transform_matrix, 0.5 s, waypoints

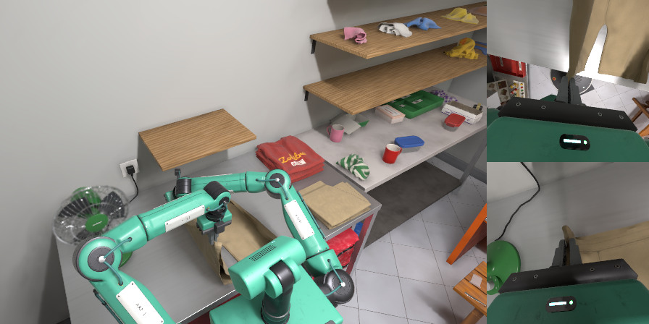R 764 78 977, 60 14 -79, 8 -99 -11, 8. L 387 43 1094, -1 12 -99, 8 -99 -12, 2. Base. Camera -265 282 1974, 69 -38 -61, -48 -88 1
right matrix: 0.796 0.079 0.600 0.764 -0.006 -0.990 0.138 0.078 0.605 -0.113 -0.788 0.977; gripper: 0.008
left matrix: 0.996 0.084 -0.009 0.387 0.084 -0.989 0.120 0.043 0.001 -0.120 -0.993 1.094; gripper: 0.002
base: 0.000 0.000 0.000

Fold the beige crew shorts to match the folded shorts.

right matrix: 0.796 0.079 0.600 0.765 -0.018 -0.988 0.154 0.076 0.605 -0.134 -0.785 0.987
left matrix: 0.996 0.084 -0.011 0.389 0.085 -0.986 0.143 0.041 0.001 -0.143 -0.990 1.115; gripper: 0.001
